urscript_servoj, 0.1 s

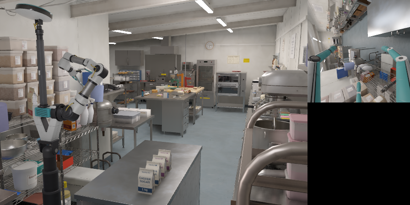R joints 155 32 -92 108 -87 94 108, 447 -53 983, 87 -8 -50, -38 53 -75, 168, tips 0 -91 200, 78 45 200, -78 45 200. Torso joints 542. Base. Camera -1754 -1526 1199, 93 34 -16, 35 -94 0
servoj([2.7045, 0.5578, -1.5992, 1.8840, -1.5191, 1.6400, 1.8863])
rq_move(10)
set_thumb([0.000, -0.091, 0.200])
set_index([0.078, 0.045, 0.200])
set_middle([-0.078, 0.045, 0.200])
set_torso([0.542])
set_base([0.000, 0.000, 0.0000])

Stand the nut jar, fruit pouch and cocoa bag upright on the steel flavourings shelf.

servoj([2.6895, 0.5571, -1.5255, 1.9510, -1.4805, 1.5821, 1.8913])
rq_move(0)
set_thumb([0.000, -0.097, 0.200])
set_index([0.083, 0.048, 0.200])
set_middle([-0.084, 0.048, 0.200])
set_base([0.000, 0.000, 0.0001])
